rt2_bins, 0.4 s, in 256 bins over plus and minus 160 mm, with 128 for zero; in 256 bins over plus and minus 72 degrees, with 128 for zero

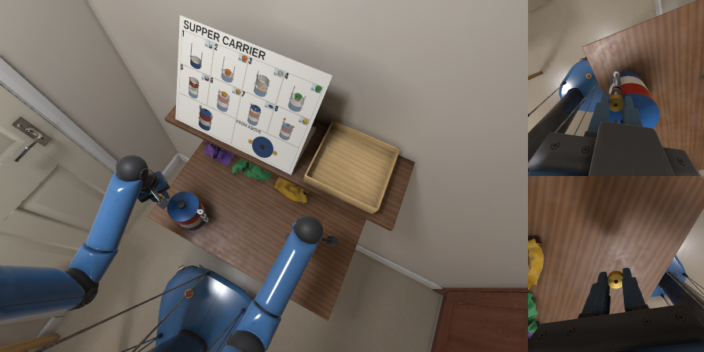R 472 -233 147, 0 0 -100, -86 -50 0, 23. L 387 246 198, 0 0 -100, 86 -50 0, 22. Base. Camera 293 -184 1037, 36 17 -92, 47 -88 2

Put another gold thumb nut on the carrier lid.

0 128 128 128 128 128 128 210 128 128 127 128 128 128 211 128 128 128
